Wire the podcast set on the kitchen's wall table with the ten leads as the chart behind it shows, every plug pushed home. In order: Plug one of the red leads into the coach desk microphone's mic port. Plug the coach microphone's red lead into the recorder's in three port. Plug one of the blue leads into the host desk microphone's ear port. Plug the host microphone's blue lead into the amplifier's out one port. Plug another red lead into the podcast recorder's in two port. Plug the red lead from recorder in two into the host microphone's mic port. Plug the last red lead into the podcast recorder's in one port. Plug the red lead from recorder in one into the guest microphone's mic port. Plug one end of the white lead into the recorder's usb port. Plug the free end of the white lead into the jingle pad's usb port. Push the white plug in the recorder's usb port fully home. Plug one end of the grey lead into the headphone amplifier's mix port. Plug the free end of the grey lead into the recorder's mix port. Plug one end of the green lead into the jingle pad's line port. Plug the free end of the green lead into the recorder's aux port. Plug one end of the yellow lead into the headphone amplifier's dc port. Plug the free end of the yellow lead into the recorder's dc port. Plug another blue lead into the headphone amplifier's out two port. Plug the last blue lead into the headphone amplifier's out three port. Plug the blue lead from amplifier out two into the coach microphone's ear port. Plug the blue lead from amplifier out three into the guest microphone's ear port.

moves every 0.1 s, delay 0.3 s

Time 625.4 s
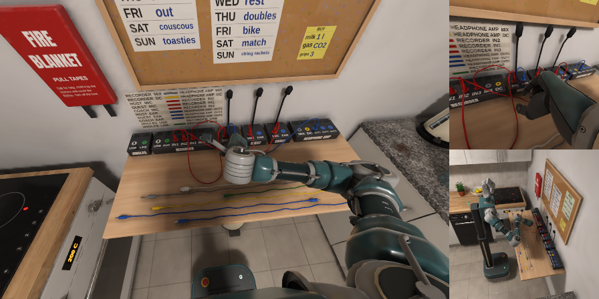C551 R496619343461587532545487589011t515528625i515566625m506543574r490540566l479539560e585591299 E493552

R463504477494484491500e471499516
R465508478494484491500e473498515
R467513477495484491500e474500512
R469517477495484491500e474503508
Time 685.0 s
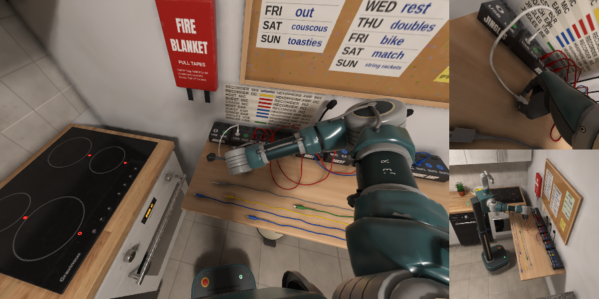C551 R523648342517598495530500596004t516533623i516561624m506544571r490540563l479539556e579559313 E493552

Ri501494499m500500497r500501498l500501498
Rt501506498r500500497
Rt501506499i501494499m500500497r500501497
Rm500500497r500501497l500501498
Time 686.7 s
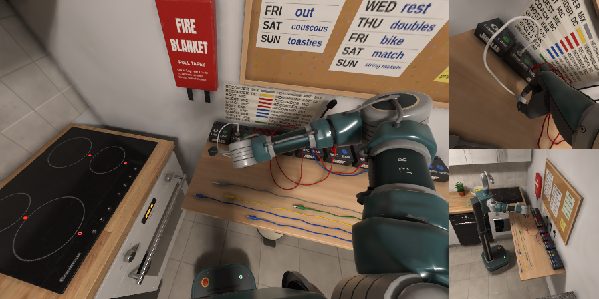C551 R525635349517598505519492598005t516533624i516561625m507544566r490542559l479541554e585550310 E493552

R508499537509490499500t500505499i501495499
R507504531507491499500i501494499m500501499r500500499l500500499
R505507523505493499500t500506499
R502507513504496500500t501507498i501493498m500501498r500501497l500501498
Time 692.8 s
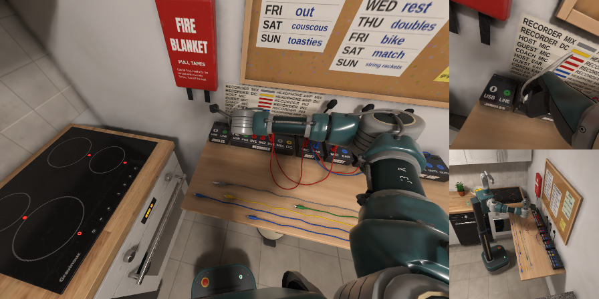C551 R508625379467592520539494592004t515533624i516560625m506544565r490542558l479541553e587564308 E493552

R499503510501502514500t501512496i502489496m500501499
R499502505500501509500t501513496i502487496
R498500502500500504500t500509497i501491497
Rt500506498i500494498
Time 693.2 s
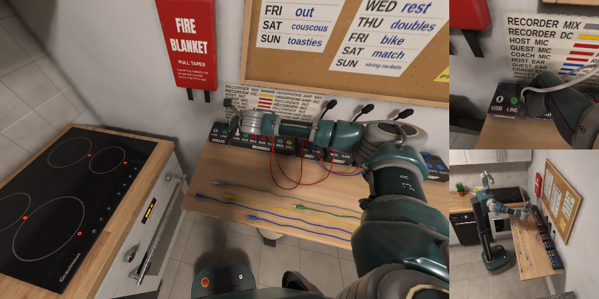C551 R507627385445581522543504590004t515534624i516560625m506544564r490543556l478542551e589569305 E493552

Rm500499501r500500501l501500501
Rm500499502r500499502
hold
hold
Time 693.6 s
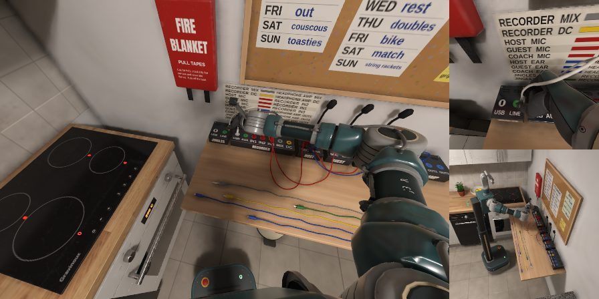C551 R507627386441578522543506590005t515533624i516560625m506545563r489543556l478542551e589570305 E493552

hold
hold
R490501502500499500500
R482502505500498499500t501511497i502490497m500500501l500499501
R474503507500496497500t501515496i502486496m500500499r500501500l500499500e479499514
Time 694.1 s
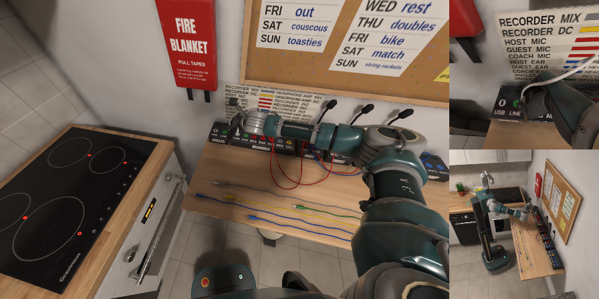C551 R506627386441578522543506590004t515533624i516560625m506544565r490542558l479541552e589570305 E493552

R472503508500496496500i502486495r500501499l500500499e476498515
R471502508500496497500t501516495i502484494e474500515
R474503507500496497500t502519493i504481492l500501499e477500512
R481503504t502522491i504478491m500501499r500500499
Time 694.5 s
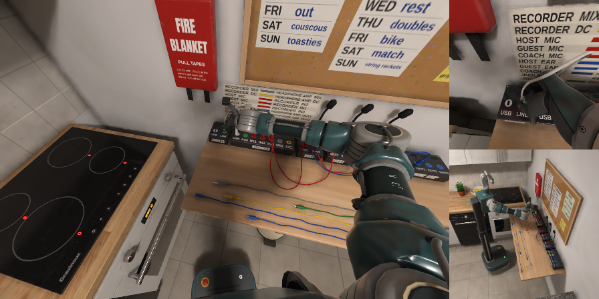C551 R498629389443580520539505592003t515534624i516560626m506544564r490543557l478541552e582570310 E493552

R492507501t501515495i502486495
hold
hold
hold
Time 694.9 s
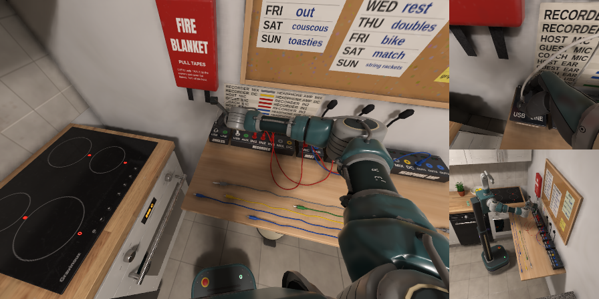C551 R492631391444581517536505593003t515534624i516559625m506545563r490543556l478542551e576571313 E493552

hold
hold
R499500499501499499500
R499503499502498500500
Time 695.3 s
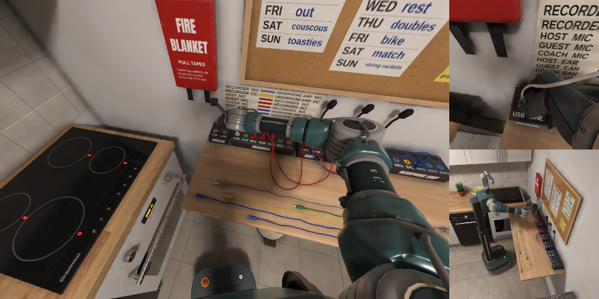C551 R491631391444581517536505593004t515534624i516560625m506545563r490543556l478542551e575571313 E493552

R499505498502498501500
R500504498502499501500
hold
hold
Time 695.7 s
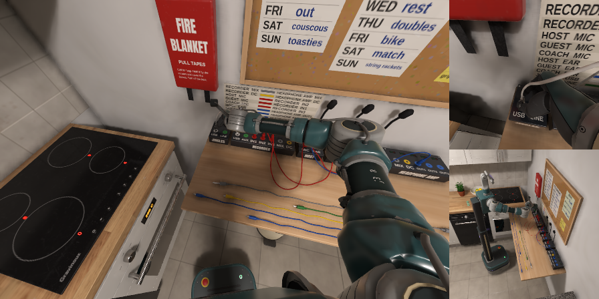C551 R491633391444581518534503594004t515534624i516560625m506545563r490543556l478542551e576572313 E493552

hold
hold
hold
R499501499
R499501500
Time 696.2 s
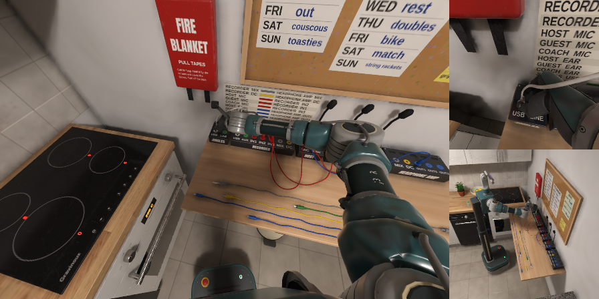C551 R491633391443580519534502594004t515534624i516560625m506545563r490543556l478542551e576572312 E493552

Rt501516495i503484495
Rt501519493i503481493
Rt501522491i504478491
Rt502525490i505476489
Rt503529487i506472486
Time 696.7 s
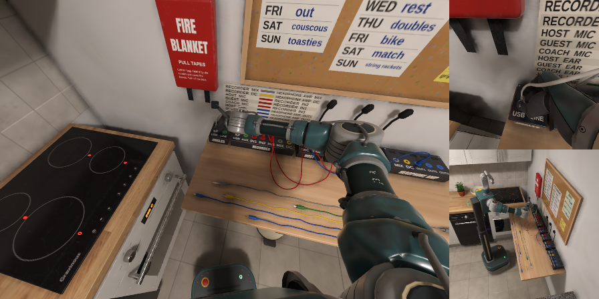C551 R491633392443580519534502594004t516534624i516559625m506545563r490543556l478542551e576573313 E493552

R499502499t503531486i506470485
R499503499
Ri506471486
hold
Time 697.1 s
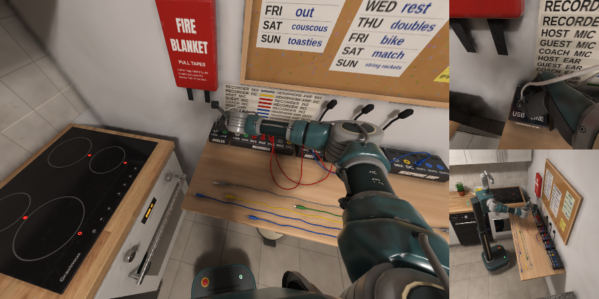C551 R491633392443580519534502594003t516534624i516559625m506545563r490543556l478542551e576573313 E493552

hold
R500500499
R499498499
R497497499
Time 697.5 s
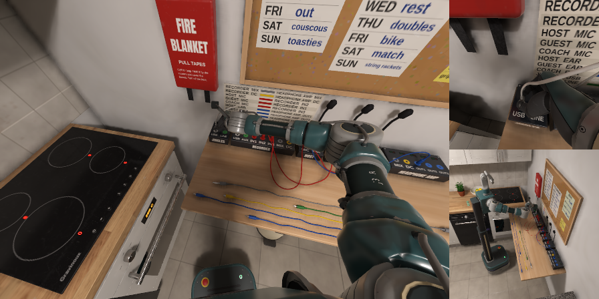C551 R491633392443580519534502594003t516534624i516559625m506545563r490543556l478542551e576573313 E493552

R494497500
R494498500t501523491i504477490
Rt501515495i503485494m500500499r499501499l500501499
Rt501514496i502486495
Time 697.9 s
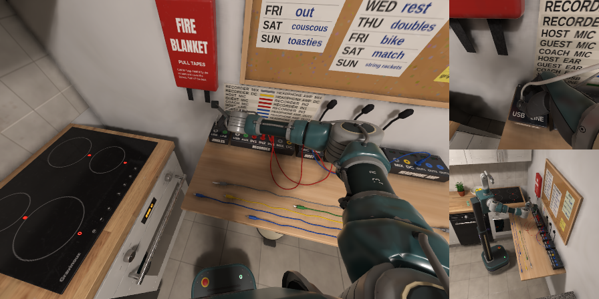C551 R491633392443580518534502594003t515535624i516559625m506545563r490543556l478542551e575573313 E493552

hold
Rt503515495l501500500
hold
hold
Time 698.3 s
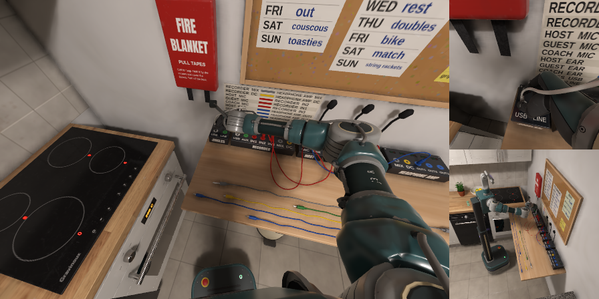C551 R490632392443580518534502594004t514534624i517559625m506545562r489543556l478543550e575573313 E493552

R499499498497504500500
R499498498495507500500
R498497498494509500500
R499498498494509500500
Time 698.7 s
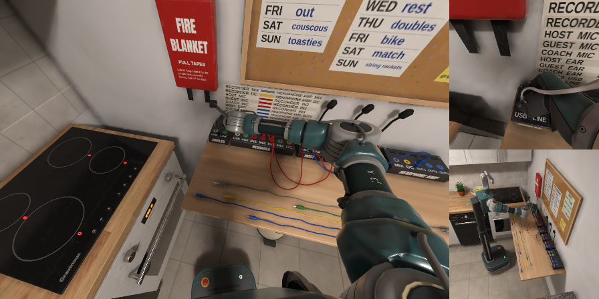C551 R490633392443580518534502594004t515534624i517559626m506545562r489544555l478542550e574573313 E493552

R499499497496506500500
hold
hold
hold
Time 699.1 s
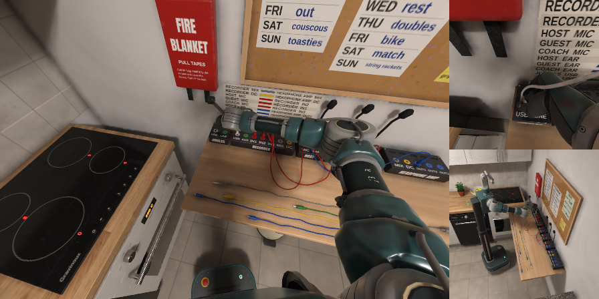C551 R490632392445582519545510589004t515534624i517559626m506545562r489544555l478542550e572572314 E493552

hold
R499501500500494499500e501495501
R499503500500489499500
R500504500500491499500t504517494i502484494m500500501
R500504499t503515495i501486495
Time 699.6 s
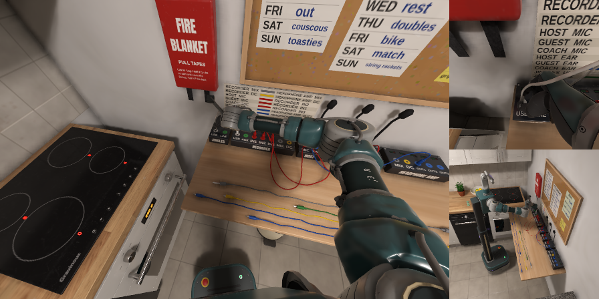C551 R490632391446582519546511588004t515534624i517559626m506545562r489544555l478542550e572572314 E493552

R499503498
Rt501518494i503483494
R498502498t500521492i503480492
Rt500523491i504477490
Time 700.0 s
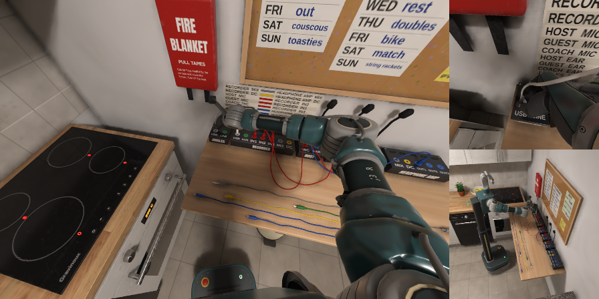C551 R490633392445582513536510593003t517534624i516560625m506545563r489544555l478542550e573570314 E493552

Rt501526489i505474488
Rt501528487i506471486
Rt501530487i503470485
Ri505470485
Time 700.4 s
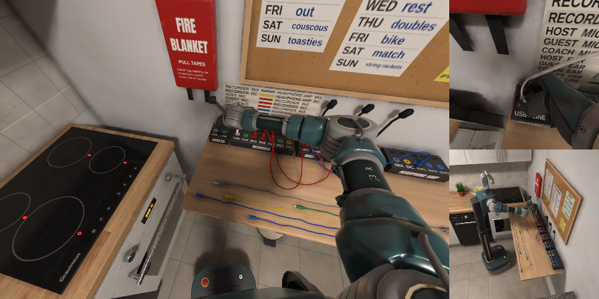C551 R490633392445582513536510593003t518535624i517560626m506545563r489544555l478542550e572571315 E493552

R499503498t501529487
R499505498
hold
R499505497
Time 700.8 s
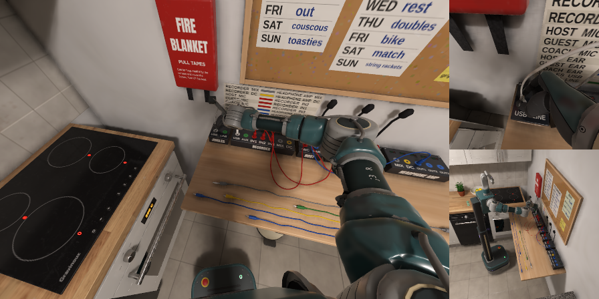C551 R490633392445582513536510593002t518535624i516559625m506545563r489544555l478542550e572571315 E493552

hold
hold
R499506498
R499507498
